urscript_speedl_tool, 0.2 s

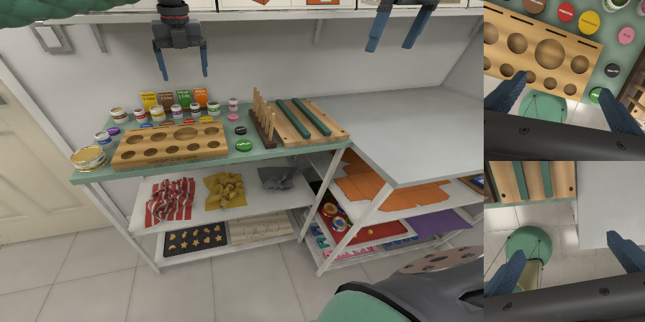R 357 89 517, 0 100 0, 94 0 34, 110. L -160 166 557, -4 99 12, 95 0 30, 98. Base. Camera 397, 0 67 74, 100 0 0

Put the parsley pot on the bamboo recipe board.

speedl(in_tool([-0.002, -0.002, -0.002, 0.00, 0.00, 0.00]), a=5) # right
rq_move(0) # right
speedl(in_tool([0.108, 0.077, 0.187, -0.04, 0.35, 0.07]), a=5) # left
rq_move(70) # left
set_base([0.000, 0.000, 0.00])
